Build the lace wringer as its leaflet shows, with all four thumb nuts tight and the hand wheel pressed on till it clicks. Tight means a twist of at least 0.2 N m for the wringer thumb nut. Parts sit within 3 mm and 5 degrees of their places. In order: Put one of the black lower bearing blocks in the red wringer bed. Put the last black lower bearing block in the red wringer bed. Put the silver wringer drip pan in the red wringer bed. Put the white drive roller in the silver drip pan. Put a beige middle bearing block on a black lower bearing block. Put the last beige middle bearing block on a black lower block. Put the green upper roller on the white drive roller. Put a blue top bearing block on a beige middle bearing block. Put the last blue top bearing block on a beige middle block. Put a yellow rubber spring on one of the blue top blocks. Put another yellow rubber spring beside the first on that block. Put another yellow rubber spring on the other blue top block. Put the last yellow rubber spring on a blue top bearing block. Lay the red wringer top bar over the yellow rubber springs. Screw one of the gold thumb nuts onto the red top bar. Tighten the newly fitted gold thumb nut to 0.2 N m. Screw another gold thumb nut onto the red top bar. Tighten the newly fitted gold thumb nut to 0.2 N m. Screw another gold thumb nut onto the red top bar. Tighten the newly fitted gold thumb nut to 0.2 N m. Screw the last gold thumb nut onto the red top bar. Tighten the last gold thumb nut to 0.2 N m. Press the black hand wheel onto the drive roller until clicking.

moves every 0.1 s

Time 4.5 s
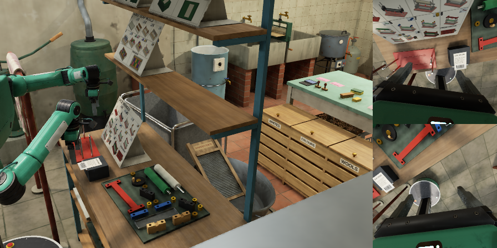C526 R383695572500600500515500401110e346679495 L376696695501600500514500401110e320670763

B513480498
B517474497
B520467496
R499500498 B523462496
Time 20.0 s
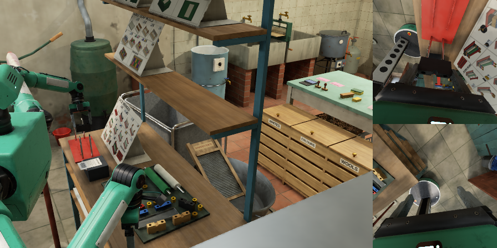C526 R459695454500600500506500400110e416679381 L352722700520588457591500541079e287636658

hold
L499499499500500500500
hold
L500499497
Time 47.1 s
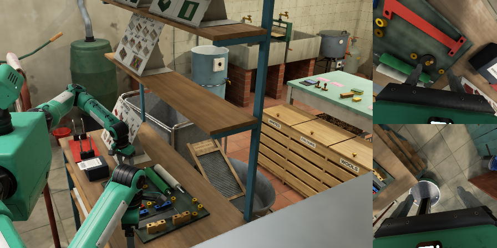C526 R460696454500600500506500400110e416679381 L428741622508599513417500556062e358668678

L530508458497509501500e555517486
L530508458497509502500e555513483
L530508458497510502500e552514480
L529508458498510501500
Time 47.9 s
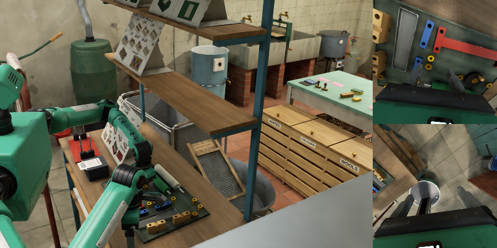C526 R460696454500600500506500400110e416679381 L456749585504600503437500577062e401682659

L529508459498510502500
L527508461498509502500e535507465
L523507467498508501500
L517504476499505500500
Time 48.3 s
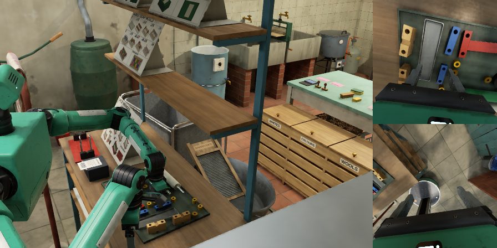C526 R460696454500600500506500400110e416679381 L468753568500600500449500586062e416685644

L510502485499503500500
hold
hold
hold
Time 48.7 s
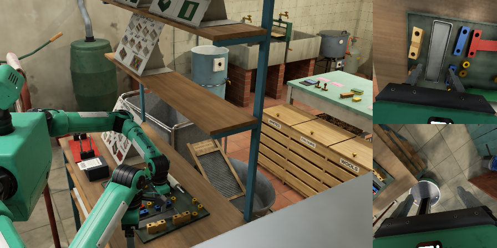C526 R460696454500600500506500400110e416679381 L471754564500600499451500587062e419686640

hold
hold
hold
L499500502
hold
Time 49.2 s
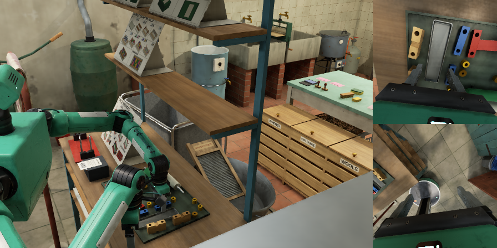C526 R460696454500600500506500400110e416679381 L471754564500600499451500587062e419686640

hold
hold
L494506497500500500503
L489513494500501500500
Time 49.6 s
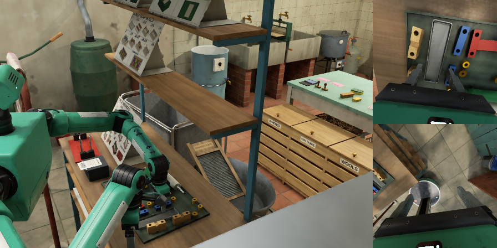C526 R460696454500600500506500400110e416679381 L470756564500600499451500587063e419687640

L490519495
L493521497
L496522499
L498519500
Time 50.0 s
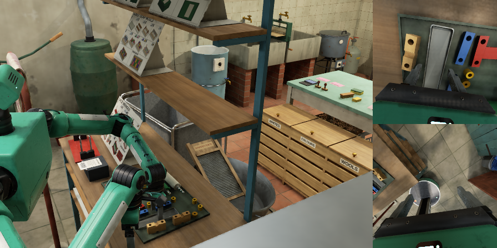C526 R460696454500600500506500400110e416679381 L468765562500600500452500588065e418692639

L499514500
L499508500
L499504500
hold
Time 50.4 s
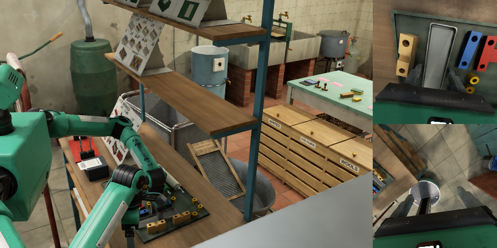C526 R460696454500600500506500400110e416679381 L468770562500600500452500588065e418694638

hold
L499499500500500500460
L499499501500500500460
L499499501500500500460
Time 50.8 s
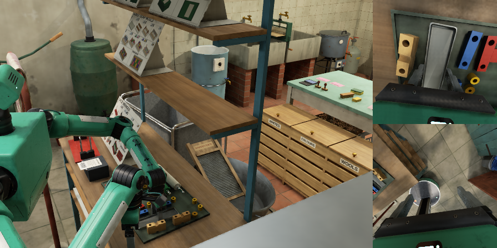C526 R460696454500600500506500400110e416679381 L468770562500600500452500588053e418694638

L499499500500500500490
L499499500500500500490
L499499500500500500490
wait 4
L499489501
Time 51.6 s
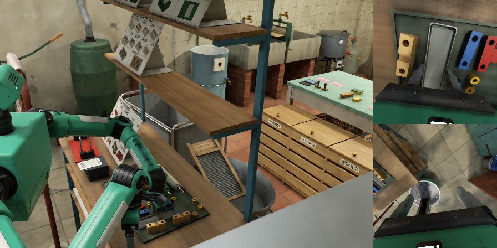C526 R460696454500600500506500400110e416679381 L468769562499600500452500588053e418694638

L499478501
L498466502e503482505
L495457506500498500500
L485461518501495500500
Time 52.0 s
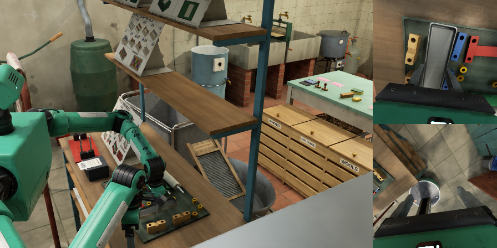C526 R460696454500600500506500400110e416679381 L466754564500600500450500586053e418687641

L475472531501492500500
L470481539500490500500
L468487541500489501500
L467489542500489501500
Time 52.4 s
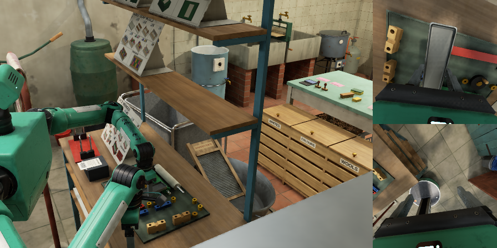C526 R459696454500600500506500400110e416679381 L453746581500600500437500578053e405681656

L467489541500489500500
L467489541500489500500
L466489542500489501500
L467489541500489501500
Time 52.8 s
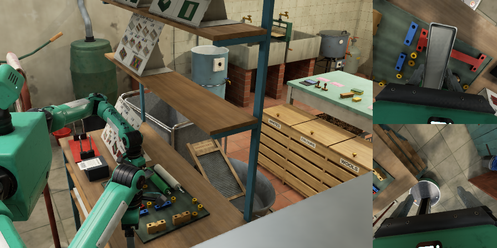C526 R459696454500600500506500400110e416679381 L438741600500600500425500566053e383676670

L467489541500489500500
L467490541500489500500
L467489540500489501500
L467488540501489501500
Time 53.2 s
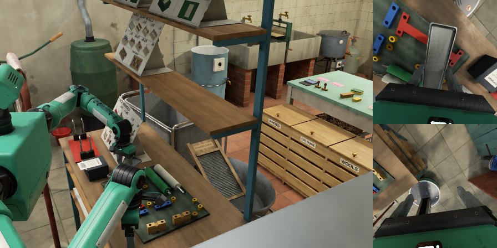C526 R459696454500600500506500400110e416679381 L425738616500600499416500554053e358668678

L468489541501488500500
L468489541500488500500
L467489540500489500500
L467489540500489501500e445484494
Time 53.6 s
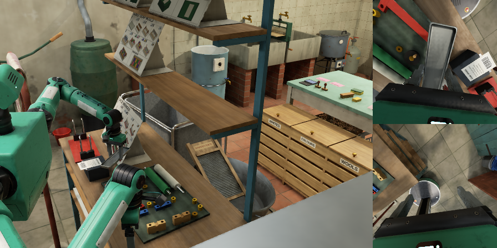C526 R459695454500600500506500400110e416679381 L409732636500600500407500536053e332658679

L468489540500489501500
L468489540501489500500
L467489540501489500500
L467490541500489500500e457488482
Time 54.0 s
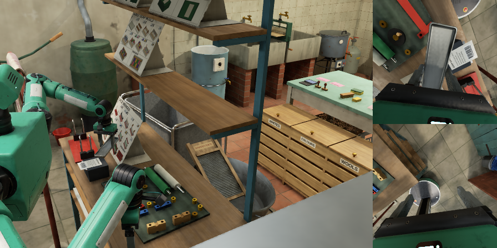C526 R459696454500600500506500400110e416679381 L395728655500600500402500519053e309651673

L468492541500489500500e461490482
L468493541501489500500e468493483
L467494541501489500500e471492483
L466497541500489500500e474493483
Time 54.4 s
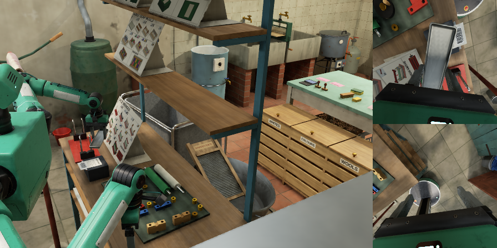C526 R459696454500600500506500400110e416679381 L380726673500600500400500502053e292647664

L466498541500489501500e478494485
L467499541501489501500e483497488
L468500542501488500500
L467500541500488500500
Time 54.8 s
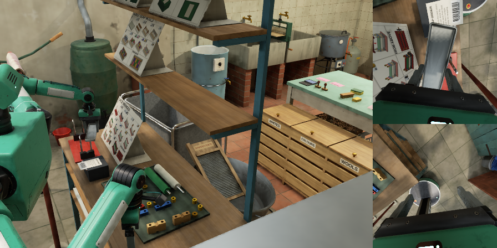C526 R460695454500600500506500400110e416679381 L365726692500600499401500484053e284645658

L467500541500489500500
L467500541501489500500e493503495
L467500540501489500500
L468500539501489500500
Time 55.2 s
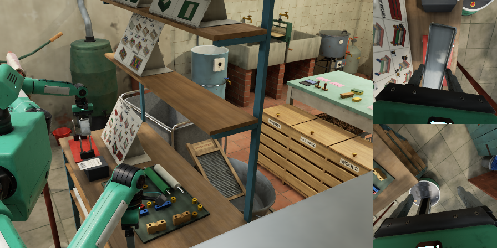C526 R459695454500600500506500400110e416679381 L351727710500600499405500468053e281646656

L470500536501490500500
L477499528501492501500
L485499519501495501500
L492499509
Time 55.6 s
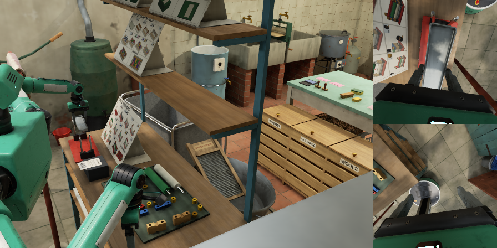C526 R459695454500600500506500400110e416679381 L342727722500600500409500458053e281646656

hold
hold
hold
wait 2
L500498498
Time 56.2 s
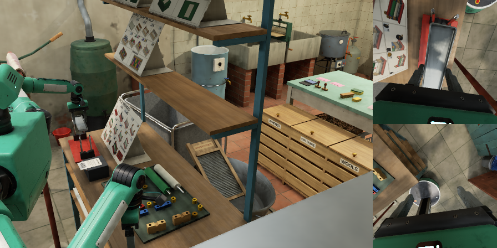C526 R459695454500600500506500400110e416679381 L342727722499600500409500458053e281646656

hold
L499498498
hold
hold
L499510498500499499500
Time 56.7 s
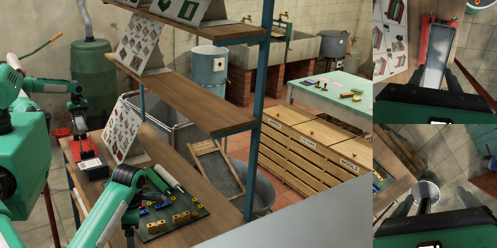C526 R459695454500600500506500400110e416679381 L342727721499600500409500458053e281646656

L500522498
L500532498e505513506
L499538499e506516507
L499541499
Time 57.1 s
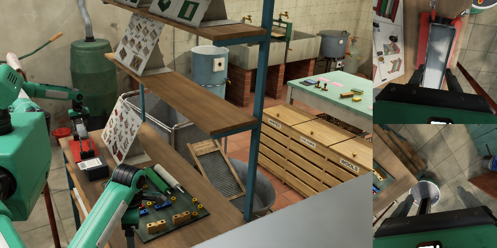C526 R460696454500600500506500400110e416680381 L342741721500600500410500457053e283651658

L499541499
L499539498
L499536498
L499528499
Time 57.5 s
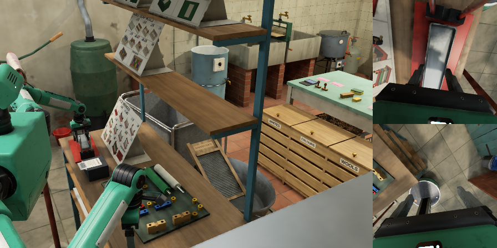C526 R460695454500600500506500400110e416679381 L342760721500600500410500457053e288657662

L499518499
L499508499
hold
L499498499
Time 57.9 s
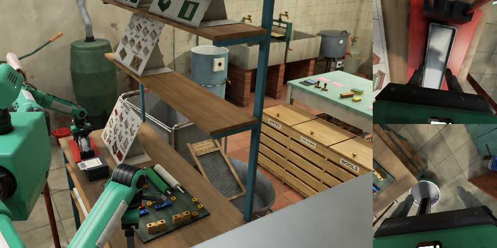C526 R459695454500600500506500400110e416679381 L342765721500600500410500457053e290659664

hold
L499499499
L499501499
L499503500
L499504500
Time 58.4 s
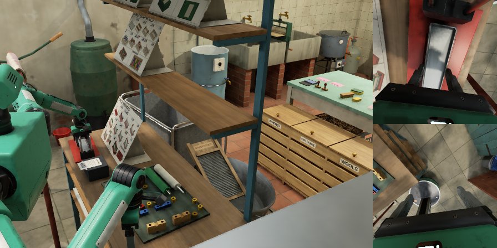C526 R459695454500600500506500400110e416679381 L342766721500600500410500457053e290659664

L499504499
L499504499
L499504499
L499499499500500500500
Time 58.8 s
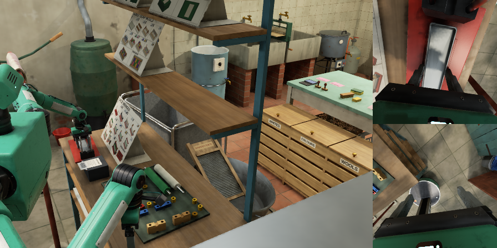C526 R459695454500600500506500400110e416679381 L342768721501600500410501457053e291660664

hold
hold
hold
hold
hold
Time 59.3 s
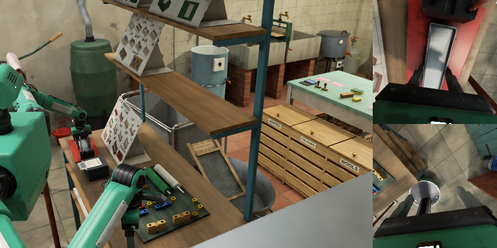C526 R459696454500600500506500400110e416679381 L342768721501600500410500457053e291660664

L499499499500500501514
L499499499500500501512
hold
L499491499
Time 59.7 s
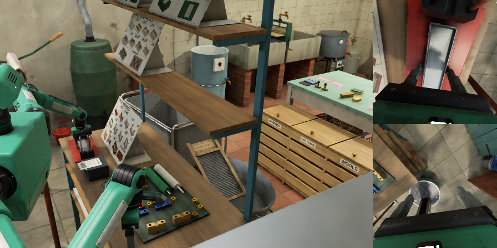C526 R460696454500600500506500400110e416679381 L342767721500600499410499457065e291660665

L499478498
L499464498
L499453499
L500447499
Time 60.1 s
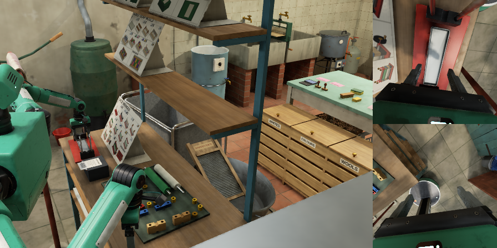C526 R459695454500600500506500400110e416679381 L342753721500600500410500457065e287654661

L501446499
L502448497e489487490
L503449492
L510462480
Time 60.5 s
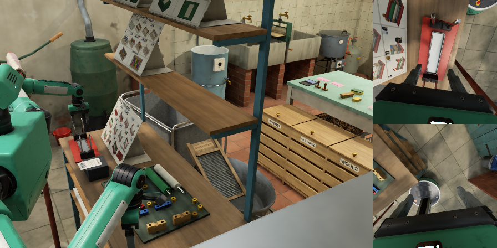C526 R460695454500600500506500400110e416679381 L343730720500600500410500457065e282647656

L519481465500499500486
L525494456
L526499453500499500500
L526501453499498500500e502498501
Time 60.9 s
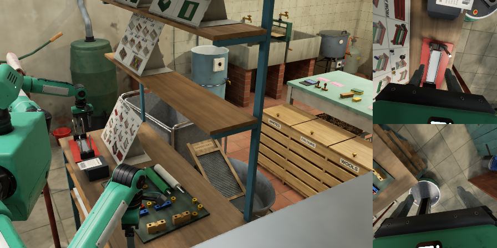C526 R460696454500600500506500400110e416679381 L355726700499600501410500456051e280642654

L526502453e503501503
L526502453e506500505
L526502453500499500500e508498507
L526501454500498500500e512501510
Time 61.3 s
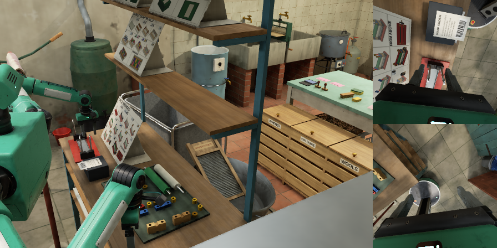C526 R459695454500600500506500400110e416679381 L367727679499600501411500454051e282642656

L526501454e514502512
L526502454499499500500e518504515
L527502455e524507518
L531503458500499500500e532510522
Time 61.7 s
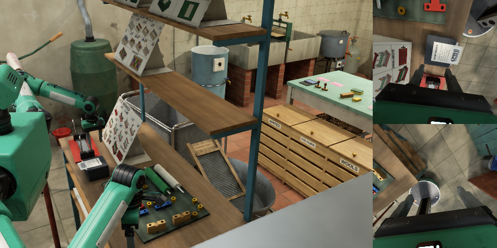C526 R459696454500600500506500400110e416680381 L380728660499600500412499453051e291644662

L535506462500498500500e541514526
L539508468e549517526
L543510474e553519525
L546512481500499499500e558522520
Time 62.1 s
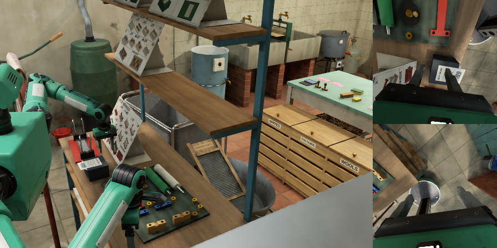C526 R460695454500600500506500400110e416679381 L399732647499600500413499451051e312651674

L548513488500498499500
L548515493
L549514498500499500500
L549515500
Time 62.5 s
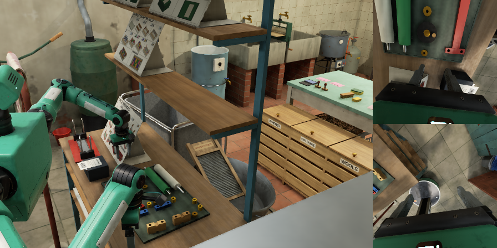C526 R460696454500600500506500400110e416680381 L421739645499600500414499449051e336660679

L549516500
L549516500500499499500e550518497
L549515500e549516494
L549515500501499499500e549516491
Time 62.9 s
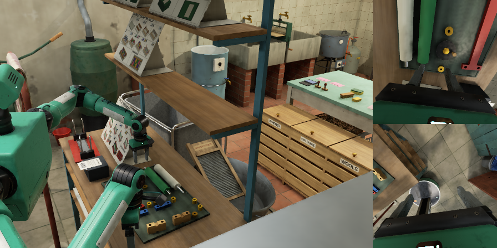C526 R460696454500600500506500400110e416679381 L444746645499600500415499448051e358668678

L549516500501499499500e547515489
L548515500
L546513501501499499500
L537512501
